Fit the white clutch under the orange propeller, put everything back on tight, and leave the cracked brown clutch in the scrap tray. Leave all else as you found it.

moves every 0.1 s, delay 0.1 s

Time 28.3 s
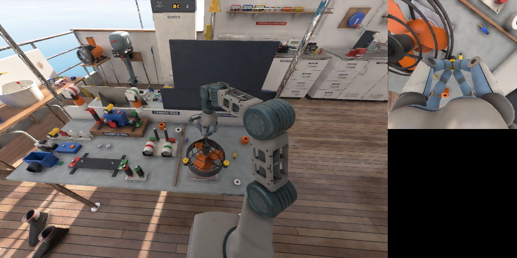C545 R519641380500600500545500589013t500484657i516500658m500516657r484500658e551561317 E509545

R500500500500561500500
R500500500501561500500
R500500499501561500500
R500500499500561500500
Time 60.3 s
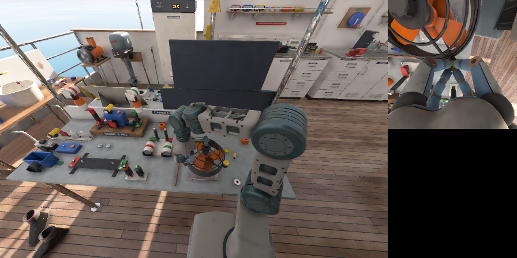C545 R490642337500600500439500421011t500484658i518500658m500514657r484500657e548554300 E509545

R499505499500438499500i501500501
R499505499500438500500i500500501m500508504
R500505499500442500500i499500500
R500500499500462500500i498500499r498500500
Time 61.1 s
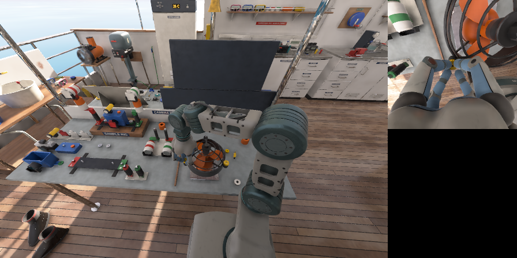C545 R490641337500600500541500409018t500485657i517500658m500522661r484500658e548554300 E509545

R499500500500561500500t500499500r501500500
R500500500500561500500e501502501
R500500500500561500500
R501500500500561500500
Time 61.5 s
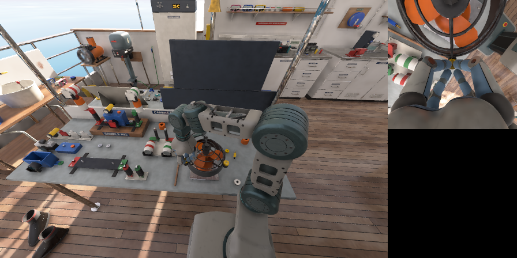C545 R490640337500600500457500410014t500484657i516500657m500517658r484500658e548554300 E509545

R500500500500561500500
R500500500500561500500
R500500499500561500500
R500500500500561500500
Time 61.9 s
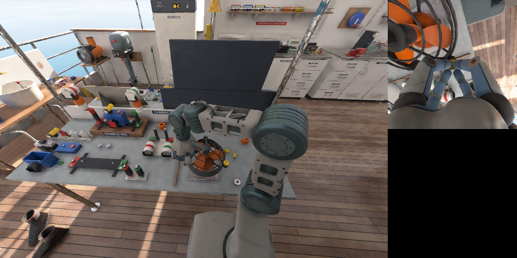C545 R490640337500600500403500477014t500484657i516500657m500516658r484500658e548554299 E509545

R500501500500561500500
R500500500500561501500
R500500500500561501500
R500500500500561500500
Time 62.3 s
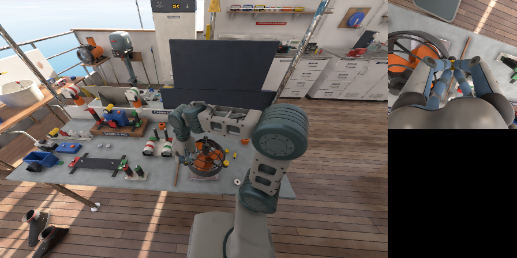C545 R490640337500600500421500561014t500484657i516500657m500516658r484500658e548554299 E509545

R500500500500561500500
R499500500500561500500
R500500500500561501500e502500502
R500500500500561500500
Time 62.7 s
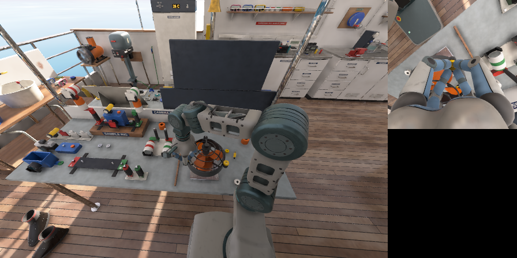C545 R490640337500600500498500600014t500484657i516500657m500516658r484500658e547553299 E509545

R502500500500561500500
R500500500500561500500
R500500500500561501500
R500500500500561501500
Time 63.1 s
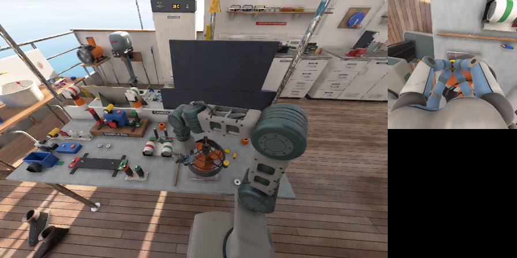C545 R490641337501600500577500564014t500484657i516500657m500516658r484500658e547554299 E509545

R500501500500557500500
R500505500500536499500
R500509500500509500500
R501507500500477500500
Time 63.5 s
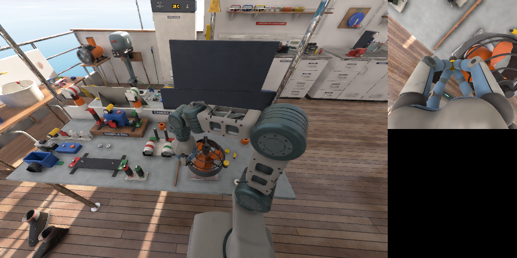C545 R490642337500600500600500494014t500484657i516500657m500516658r484500658e547553299 E509545

R500506500500453500500
R499505500500441500500
R499505500500437500500i500500501r499500500
R499505500500437500500
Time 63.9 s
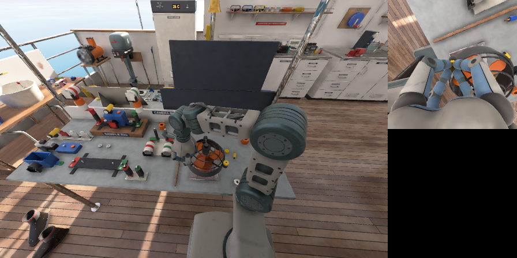C545 R490642337500600500589500546013t500484657i516500657m500516657r484500658e547554299 E509545

R499505500499437500500t500501500
R499505500499437500500i500500501m500501501
R499505499499437500500
R499505499499437499500i501500501
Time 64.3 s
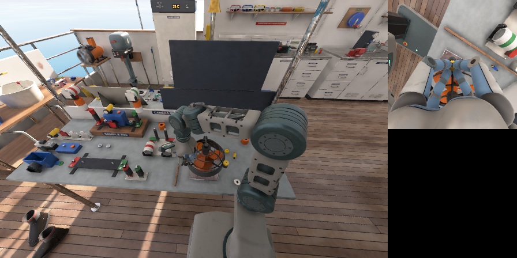C545 R490642337500600501519500598012t500484657i515500657m500515657r483500658e547554299 E509545

R499505499500437499500
R499505499500438500500i502500501r501500499
R499505499499438500500m500502501
R499505500499437499500i503500501m500503502r502500499
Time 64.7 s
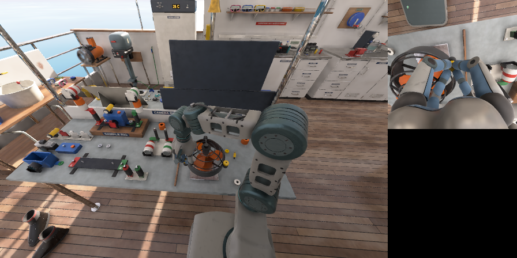C545 R490642337499600501436499577012t500484657i514500657m500515657r483500658e547554299 E509545

R499505499500437499500i503500502r502500500
R499505499500438499500i504500502r502500500
R499505499500438500500
R499505500500437500500m500504502
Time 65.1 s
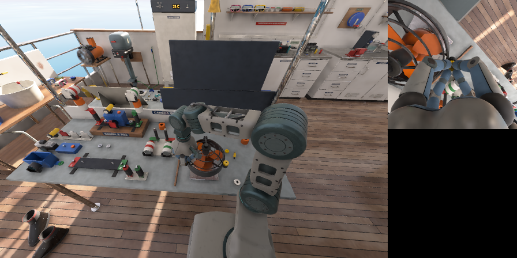C545 R490642337500600500400500498012t500484658i514500657m500514657r484500657e547554300 E509545

R499505499500437499500i505500502
R499505499500437499500m500505502
R500505500500437500500
R500505500500438500500i505500502r501500500
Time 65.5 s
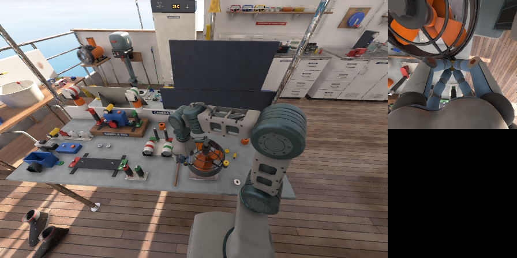C545 R490642337500600500439500421012t500484657i515500657m500515657r484500657e547554300 E509545

R500505499500438500500m500503502
R500505500500437500500
R500505500500441500500
R500505500500462500500m500499500
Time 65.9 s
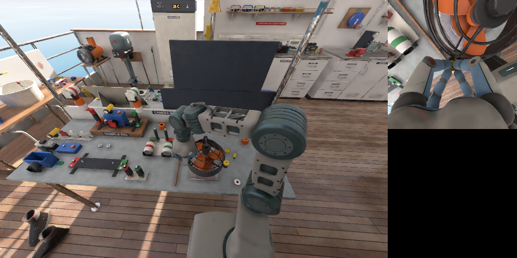C545 R490642337500600500523500403016t500484657i516500657m500519659r485500657e548555300 E509545

Rm500499499
Ri505500503m500498499r499500501
Rm500498499
R500504500t500494501i511500503m500504499r493500501
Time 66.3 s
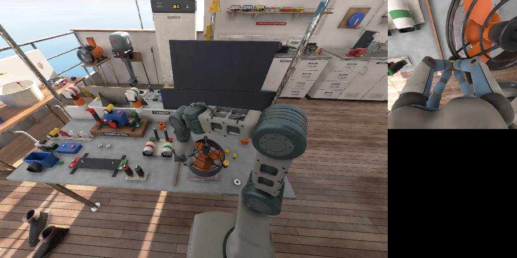C545 R490642337500600500553501415015t500484657i516500657m500519659r485500657e548555300 E509545

R500500500t500488500i517500502m500509498r487500500
R500496500499502499500t500487500i519500502r486500500
R500495500500518500500t500494500i510500500m500504499r493500500
R500498500500535500500t500501500i503500500r499500500
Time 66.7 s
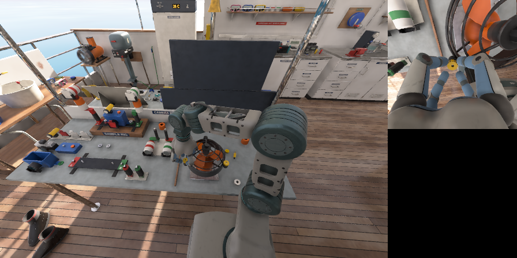C545 R490641337500600500550500413035t500472657i529500658m500526657r473500658e548554300 E509545

R501500500500544500500t500502500i500500499r502500500
R500501500500546500500i499500500e501503501
R500501500500546500500i496500499
R501502499500542500500
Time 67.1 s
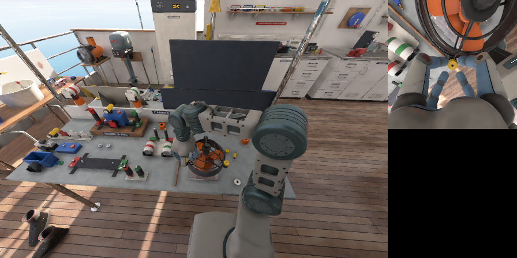C545 R490641337500600500488500401033t500474658i529500658m500526657r474500658e548554300 E509545

R500505500500527500500
R499509500
R500510500i499500500
R500508500
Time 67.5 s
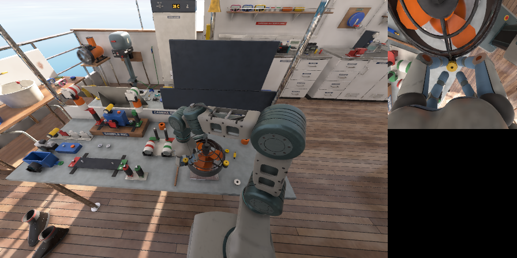C545 R490643337500600500457500410033t500474658i526500657m500526657r474500657e548555300 E509545

R500504500
hold
hold
Rt500506500i495500500m500495500r506500500
Rt500512500i488500500m500489500r512500500
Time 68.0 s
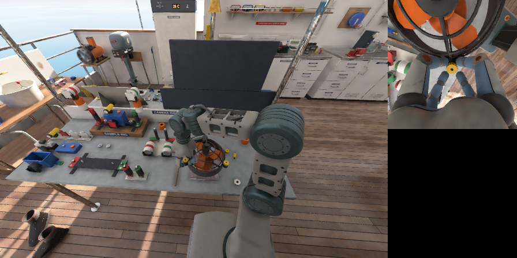C545 R490645337500600500458500409033t500474658i525500657m500526657r475500658e547555300 E509545

Rm500489500
Rt500502498i498500498m500499499r503500498
Rt500505494i492500493m500493494r509500493
Rt500509493i486500491m500488492r515500490
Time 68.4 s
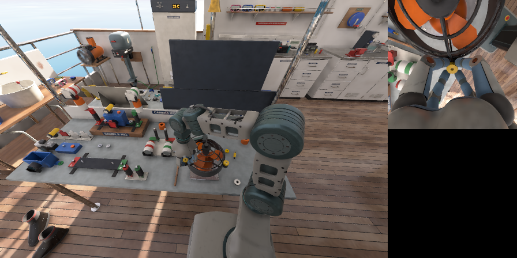C545 R490645337500600500458500409025t500478659i522500658m500522658r478500659e547555300 E509545

Rr514500492
Ri487500494m500490495r513500493
hold
hold
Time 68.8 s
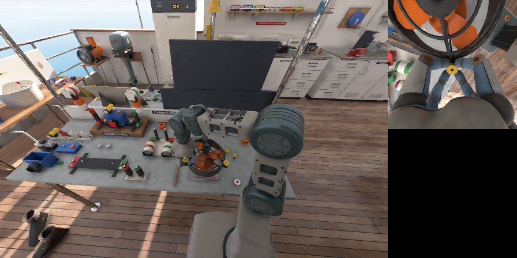C545 R490645337500600500458500409023t500478657i521500657m500520656r479500657e547555300 E509545

R500500499500492500500
R500499499500483500500
R500497500500479500500
R500494500500480500500
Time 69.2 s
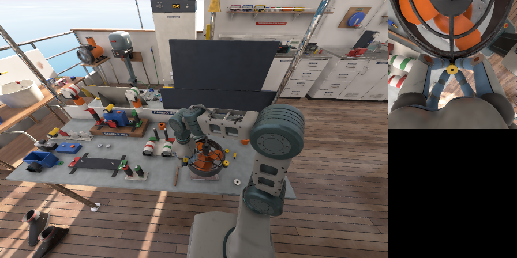C545 R490645337500600500472500404023t500478656i521500657m500520656r479500656e547555300 E509545

R500488500500490500500
R499483500500503500500
R494484500500521500500
R487488499500537500500
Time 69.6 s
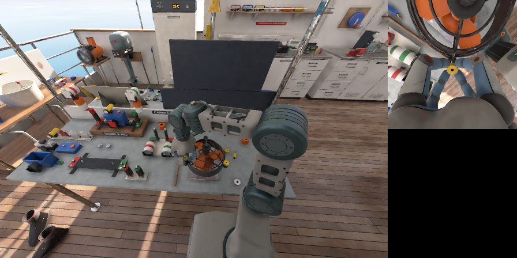C545 R490639337500600500479500402023t500479656i521500657m500521656r479500656e548555300 E509545

R475495499500549500500
R464503499500555500500
R457520498500556500500
R456537498500556500500
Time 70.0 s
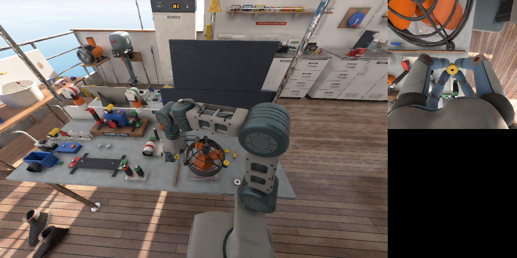C545 R478639336500600500420500440023t500479656i521500657m500521656r479500656e541555302 E509545

R461550498500553501500
R467557498500549501500
R476561499500546501500t500508497i487499493r513499494e462521514
R484560500501542501500e468523512
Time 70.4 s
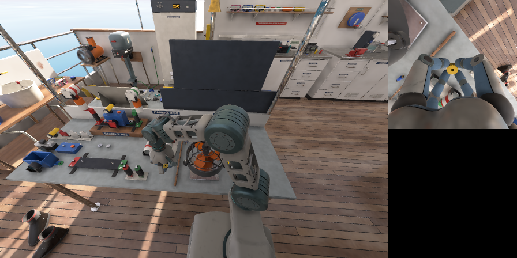C545 R462660335501600500401501511023t500479656i521500657m500521656r479500656e522561308 E509545

R492549500501529501500i487499494r513499494
R498536499500514501500i487499494r513499494
R501525500500505501500i487499494r513499494
R502518500i487499494r513499494
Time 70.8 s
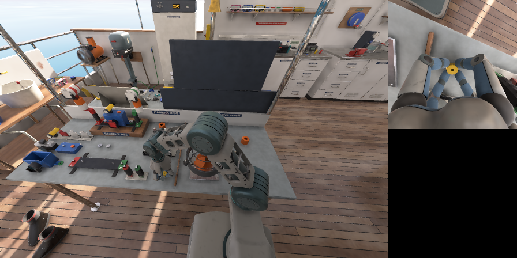C545 R459679335501600500411501545023t500478657i521500656m500520656r479500657e511569312 E509545

R501509500i487499494r513499494
R500503500i487498494r513498494
Ri487498494r513498494
Ri487498494r513498494
Rt500506497i490499495m500492496r510499495
Rt500502499i497500499m500497499r503500499
Rt500499500i501500500m500501500r499500500
Rt500497500i503500500m500503500r497500500
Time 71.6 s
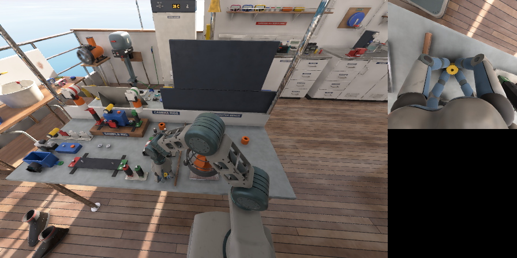C545 R459683335500600500411500546024t500478657i522500657m500521656r479500657e509571313 E509545

Rt500496500i504500500m500504500r497500500
hold
Rr497500500
Rt500499500i502500500m500502500r497500500
Rm500502501
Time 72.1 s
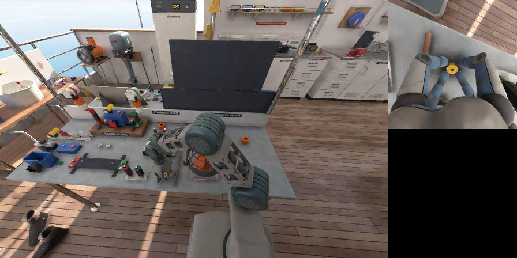C545 R459683335500600500411500546033t500473657i526500657m500525656r475500657e509571313 E509545

Rt500499501i501500501m500502501
R500499500i501500501
R500495500r499500500
R500491500m500501500
R500484500
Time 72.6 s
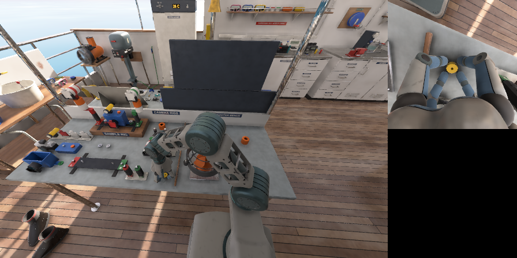C545 R459681335500600500411500546036t500472658i528500658m500527657r473500657e510570312 E509545

R500480500
R500486500
R501495500
hold
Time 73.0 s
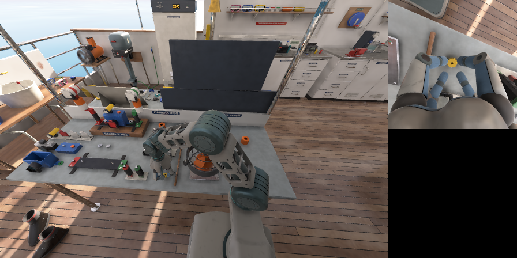C545 R459675335500600500411500546037t500472658i528500658m500528657r472500657e512568311 E509545

hold
R500491499500505500500t500507500i494500500m500495501r505500501
R501479499500512500500t500512500i488500500m500489501r511500501
R506462499500522500500t500506500m500489500r511500500
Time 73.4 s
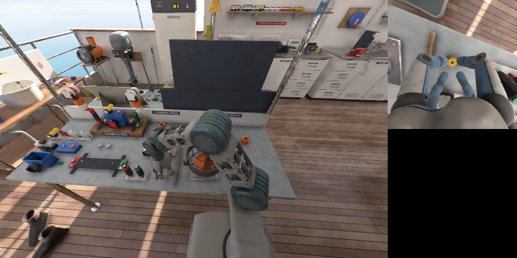C545 R459673335500600500414500550030t500476658i525500658m500526658r474500658e513567311 E509545

R512449499500531500500t500505499i494500499m500493499r506500499
R520441498500537500500t500504498i497500498m500496498r503500498
R529439497500541500500t500507497i494500496m500493496r506500496
R540444496499545499500t500501499i498500499m500497499r502500499
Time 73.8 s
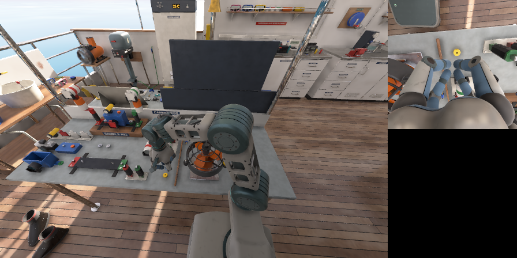C545 R465651335499600501445499584013t500484657i516500656m500516657r483500656e524560306 E509545

R550452494499548499500t500502499i495500498m500495498r505500498
R558463494499550499500t500503499i492500497m500492497r508500497
R565474493499551499500t500505498i491500496m500492496r508500496
R569484492499552499500i493500497
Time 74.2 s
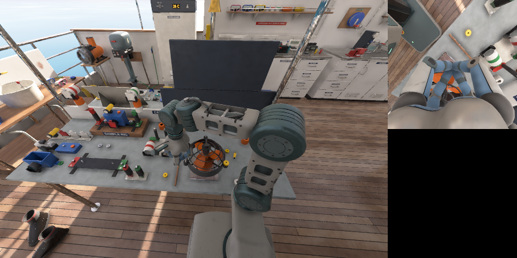C545 R487632332499600500513500599004t500488655i511500654m500511655r489500654e545553298 E509545

R571491492500552499500t500498501i501500501m500501501r499500501
R571497491500553499500t500496502i505500503m500505503r495500503e553503468
R570500491499555500500e547504466
R567503492499557500500r497500502
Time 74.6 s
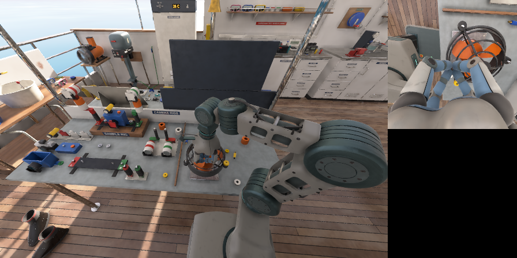C545 R516629329500600501578500562009t500485656i514500656m500514657r486500656e569554285 E509545

R561505494499558499500t500499501
R548507495499557499500
R535507496500554499500
R519505497500542499500
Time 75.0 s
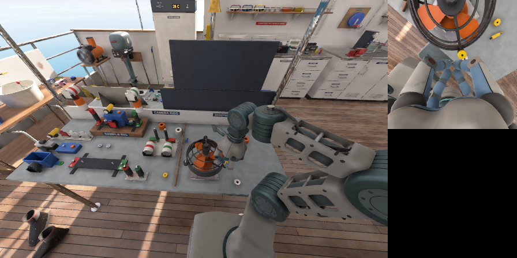C545 R539631327499600500599501484013t500484658i515500657m500515658r484500657e582556270 E509545

R507503499500528499500
R502502500500514499500
hold
hold
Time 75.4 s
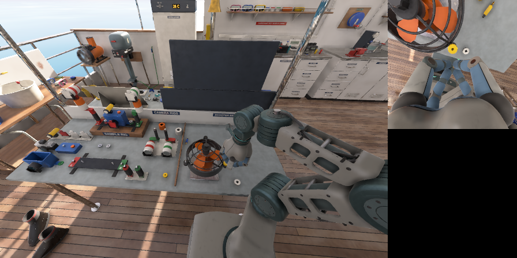C545 R543633326500600500586500450013t500484658i515500657m500515658r484500657e583558267 E509545

hold
hold
hold
R497508510
R495517519
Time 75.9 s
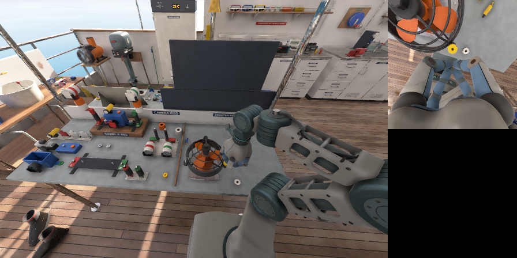C545 R543633326500600500587500450013t500484658i515500657m500515658r484500657e583558267 E509545

R494521520
R496521515
R499520508
R500517503500496501500
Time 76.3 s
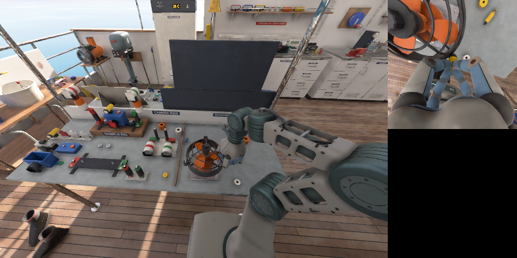C545 R541641333501600500587499450013t500484658i515500657m500515658r484500657e576555274 E509545

R500510500500475501500
R500510500500453500500i502500501
R499510500500441500500i502500502
R499509500499438500500m500501501
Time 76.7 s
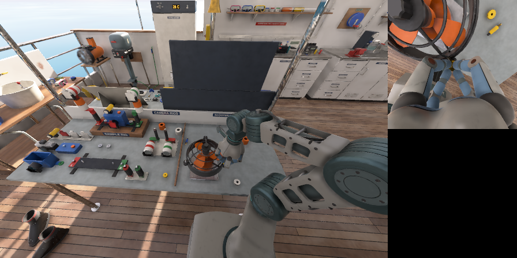C545 R541643335500600500598500482013t500484658i515500656m500515657r484500657e576554276 E509545

R499509500499438500500
R499509500499438500500i503500503
R499508500499438500500
R499507500498438500500i504500503
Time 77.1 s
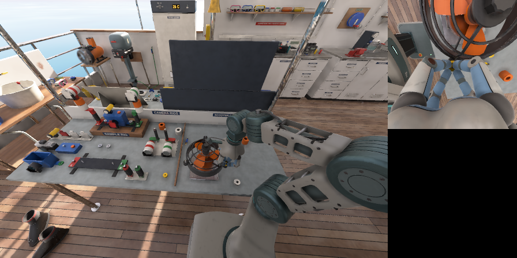C545 R541643335500600501576499565013t500484658i514500656m500516657r484500657e577554277 E509545

R499505500498438500500r501500500
R499504499499438500500i506500504
R499504499500438500500t500501500m500502502
R499504500500438499500i507500504
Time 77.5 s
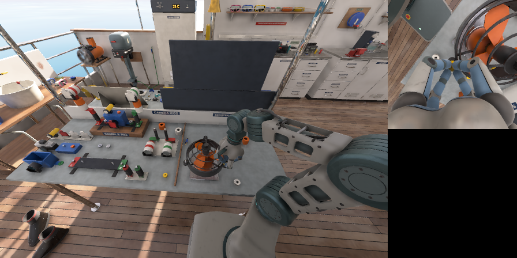C545 R541643334499600500497500600013t500484658i513500656m500515657r483500658e578553277 E509545

R499505500500438499500r502500499
R499505500499438499500t500501499i508500503
R500505500499438500500i509500504r502500499
R500505500500438500500i510500504r502500499
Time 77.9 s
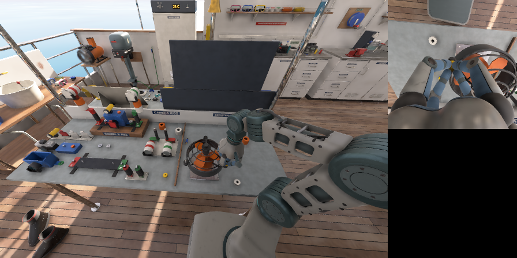C545 R541643334500600500420500560013t500484658i513500657m500516658r483500658e578553278 E509545

R500504500500438500500i510500504m500502500
R500505500500438500500i510500504r502500500
R500505499500438500500i511500504
R500504499501438500500
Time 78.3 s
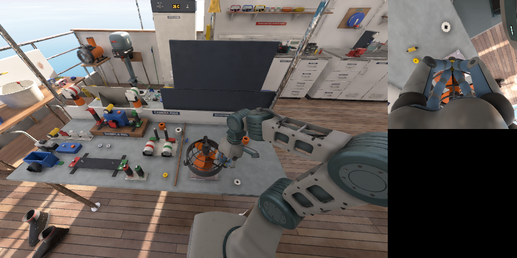C545 R541643334500600499403500476013t500484657i514500657m500517658r485500657e578553278 E509545

R500505499501438500500m500499500
R500505499500438500500i511500505
R500505500500438500500r499500500
R500505500500443500500t500499501i511500505
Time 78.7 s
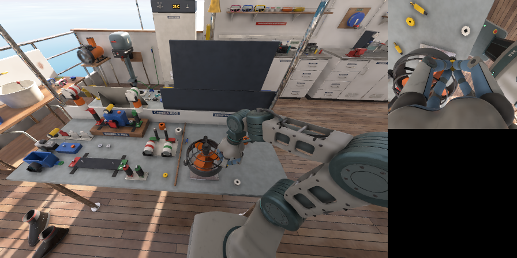C545 R541643334500600500458500409013t500485657i515500657m500517658r486500657e579553278 E509545

R500505500500463500500m500499499
Ri511500505r499500500
hold
Ri511500505
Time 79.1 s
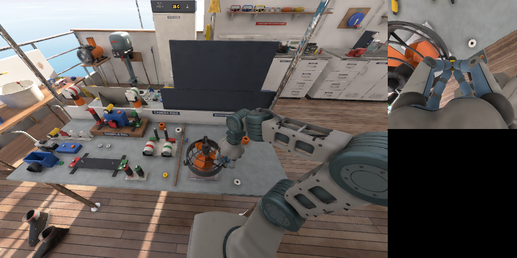C545 R541642334500600500512500401012t500485657i515500657m500516658r485500657e579553278 E509545

R501504500
R501500500t500498501
R500495500500503501500
R501495500500524501500i508500503
R501497500500547500500i495500498
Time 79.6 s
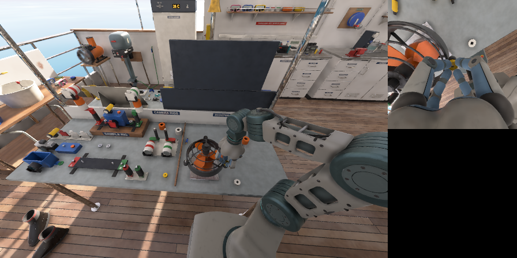C545 R541642334500600500510500401013t500484658i524500661m500516657r485500657e579553277 E509545

R500499500500559500500t500501499i491500496
R499500500500561500500
R500500500499561500500
R500500500499561500500i498500499
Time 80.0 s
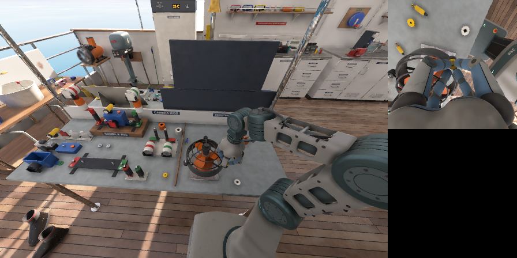C545 R541641334500600500438500422013t500484657i518500659m500516657r485500657e579553277 E509545

R500500500500561500500e502500502
R500500500500561500500
R501500499500561500500
R499500501500560500500
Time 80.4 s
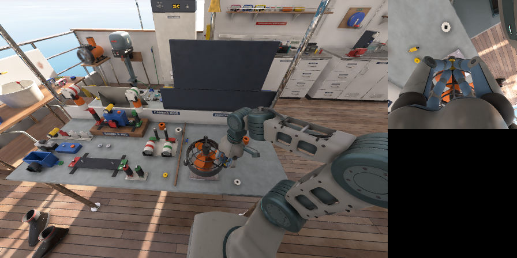C545 R541641334500600500400500499012t500484657i517500658m500516657r485500657e579553277 E509545

R500501501500560500500
R500500500500561500500
R500500500500561500500
R500500500500561500500
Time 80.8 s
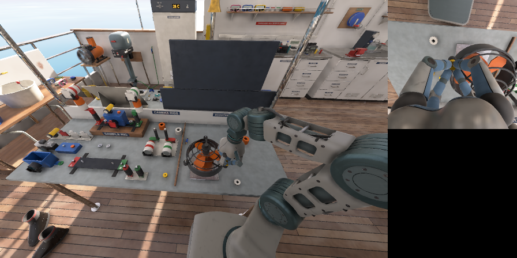C545 R541641334500600500436500577012t500484657i517500658m500516657r485500657e579553277 E509545

R501500500500561500500
R500500499500561501500
R499500500500561501500
R500500500500560500500
